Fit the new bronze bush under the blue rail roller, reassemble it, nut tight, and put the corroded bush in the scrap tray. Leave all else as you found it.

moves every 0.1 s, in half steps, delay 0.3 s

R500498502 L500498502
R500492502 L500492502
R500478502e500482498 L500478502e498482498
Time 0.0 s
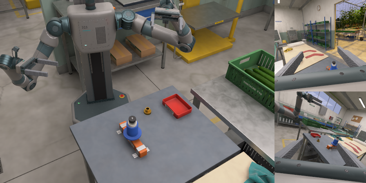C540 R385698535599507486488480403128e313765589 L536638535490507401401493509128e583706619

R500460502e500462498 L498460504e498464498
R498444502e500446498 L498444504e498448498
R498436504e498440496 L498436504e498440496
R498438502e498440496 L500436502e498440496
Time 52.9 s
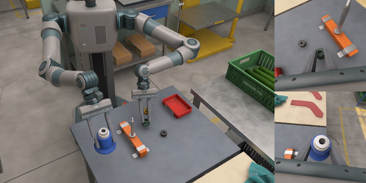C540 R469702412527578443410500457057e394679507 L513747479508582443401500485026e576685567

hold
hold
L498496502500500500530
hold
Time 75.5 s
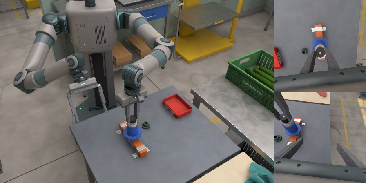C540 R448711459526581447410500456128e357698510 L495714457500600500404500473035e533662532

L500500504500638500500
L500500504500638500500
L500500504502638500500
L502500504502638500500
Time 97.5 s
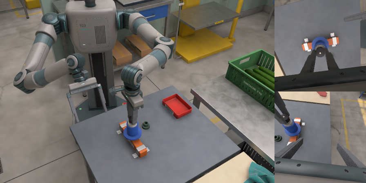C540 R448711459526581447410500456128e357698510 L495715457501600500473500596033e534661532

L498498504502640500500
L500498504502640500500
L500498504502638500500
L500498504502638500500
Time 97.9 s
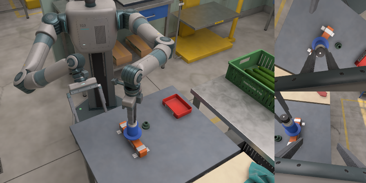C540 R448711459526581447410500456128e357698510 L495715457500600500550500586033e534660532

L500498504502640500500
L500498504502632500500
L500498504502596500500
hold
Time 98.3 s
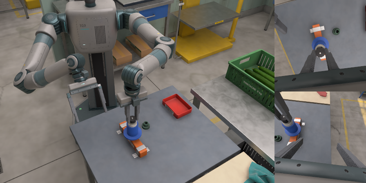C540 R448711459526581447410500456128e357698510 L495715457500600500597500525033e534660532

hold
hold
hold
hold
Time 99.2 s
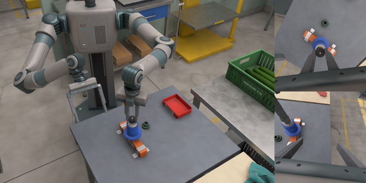C540 R448711459526581447410500456128e357698510 L495715457500600500597500475033e534660532

L500498504500364498500
L500498502500360500500
L500498502500360500500
L500498502500360500500
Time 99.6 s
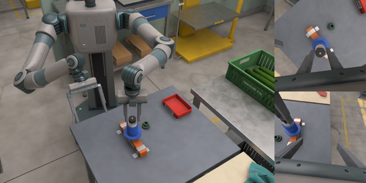C540 R448711459526581447410500456128e357698510 L495715457500600500596500526047e534660532

L500498504500360498500
L498498504500360498500
L498498502500358500500
L500498502498358500500
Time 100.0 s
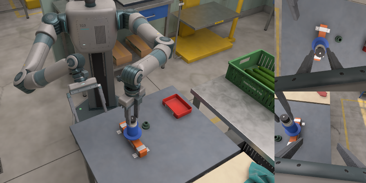C540 R448711459526581447410500456128e357698510 L495715457500600501548499588047e534660532

L500498502498358500500
L500498504500360498500
L500498504500360500500
L500498502500360500500
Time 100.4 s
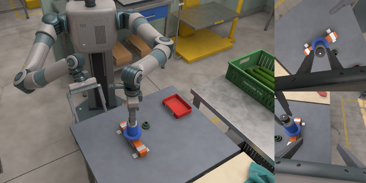C540 R448711459526581447410500456128e357698510 L495715457500600501469499595047e534661532

L500498502498360498500
L500498502500360498500
L500498504500360498500
L500496504500358500500
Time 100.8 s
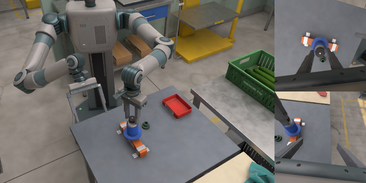C540 R448711459526581447410500456128e357698510 L495715457500600501410499544047e534661532

L500498504498358500500
L500498502498358498500
L500498502500360498500
L498498502500360498500
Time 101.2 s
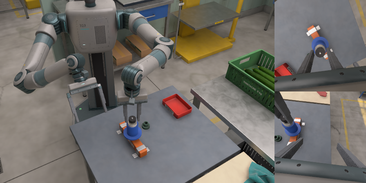C540 R448711459526581447410500456128e357698510 L495715457500600501406500465047e534661532

L500498502500360500500
L500498504500360500500
L500496504500364500500
L500496504500386498500
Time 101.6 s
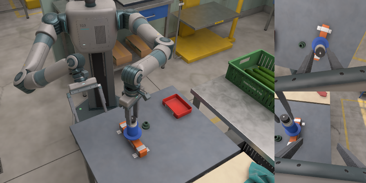C540 R448711459526581447410500456128e357698510 L495715457500600501460501408047e533661532

L500498502500416498500
L500498502500450500500
L500498502500476500500
hold
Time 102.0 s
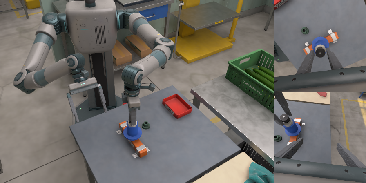C540 R448711459526581447410500456128e357698510 L495715457500600501532501405047e533662532

L500498504500498500477
hold
hold
hold
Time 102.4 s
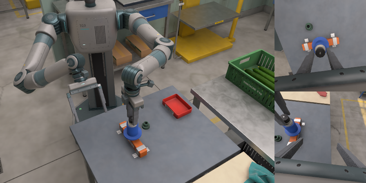C540 R448711459526581447410500456128e357698510 L495715457500600501546501411047e533662532

L500498504500508500500
L500498502500540500500
L500498502500578500500
L500498504500608500500
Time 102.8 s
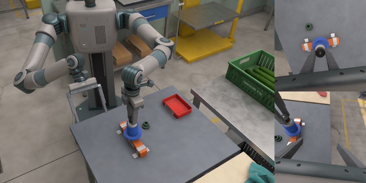C540 R448711459526581447410500456128e357698510 L495715457500600501546501411034e534662532

L498498504500620502500
L498498504500624502500
L500498504500626502500
L500498504500626502500
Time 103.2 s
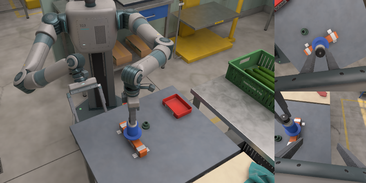C540 R448711459526581447410500456128e357698510 L495715457500600501487501401034e533661532

L500498504500626502500
L500498504500624502500
L500498504500624502500
L500498504500626502500
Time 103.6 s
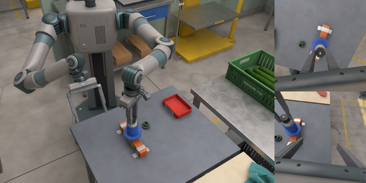C540 R448711459526581447410500456128e357698510 L495715457500600501431501428034e534661532

L500498504502622502500
L500498504502606502500
L500498504502584502500
L500498504500570502500
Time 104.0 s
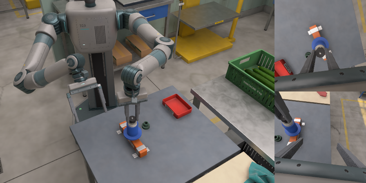C540 R448711459526581447410500456128e357698510 L495715457501600500400501491034e534661532

L500498504500564502500
L500498504502562502500
L500498504502558502500
L500498504502540500500
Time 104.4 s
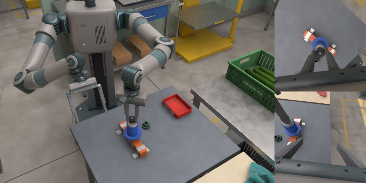C540 R448711459526581447410500456128e357698510 L495715457501600500408501540034e534661532

L500498504502522500500
hold
hold
hold
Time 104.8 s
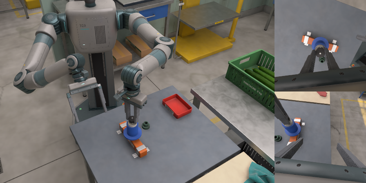C540 R448711459526581447410500456128e357698510 L495715457501600500418501558034e534661532

L500498504502510502500
L500498504502518502500
hold
hold
L500498504502506500500
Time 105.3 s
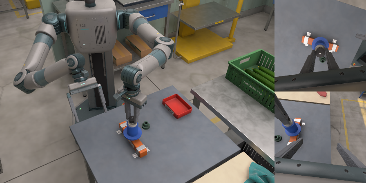C540 R448711459526581447410500456128e357698510 L495715457501600500421501561034e534661532

hold
hold
hold
L500498504502508500500
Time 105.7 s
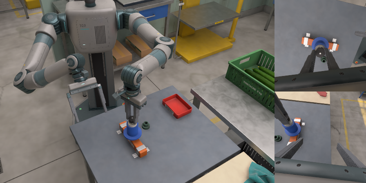C540 R448711459526581447410500456128e357698510 L495715457501600500423501564034e534661532

L500498504502514500500
L500498504502514500500
hold
hold
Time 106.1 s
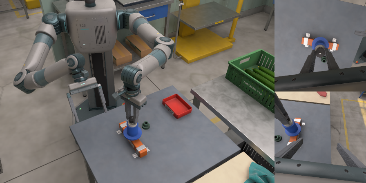C540 R448711459526581447410500456128e357698510 L495715457501600500425501567034e534661532

hold
L500498504502510500500
L500498504502514500500
L500498504502514500500
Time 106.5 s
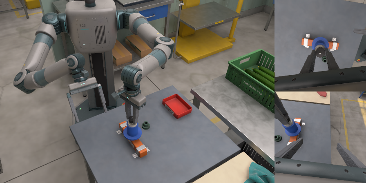C540 R448711459526581447410500456128e357698510 L495715457501600500428501569034e534661532

hold
hold
hold
L500498504500506502526
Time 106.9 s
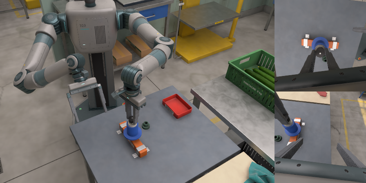C540 R448711459526581447410500456128e357698510 L495715457501600501431500572034e533660532

hold
hold
L500498502500502500500
L500494502
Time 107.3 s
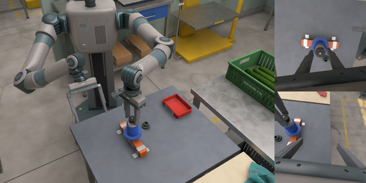C540 R448711459526581447410500456128e357698510 L495715457500600501432500573060e534661532

L498476502
L500460504498498500509
L506460515492488499500
L515474528486478498500
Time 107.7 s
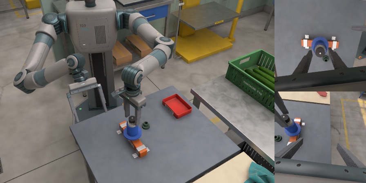C540 R448711459526581447410500456128e357698510 L495713457500600501433499574061e534660532

L521496541480468500500
L523516547476462499500
L524528549474460501500
L522532549473460503500
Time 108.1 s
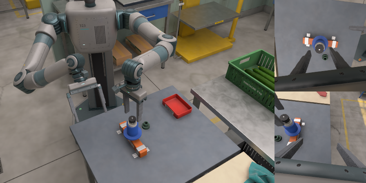C540 R448711459527581447410500456128e357698510 L497710460501600494426505567069e541658535

L522534549475460505500
L522534549475460507500
L524532549475460509500
L524532549473460509500
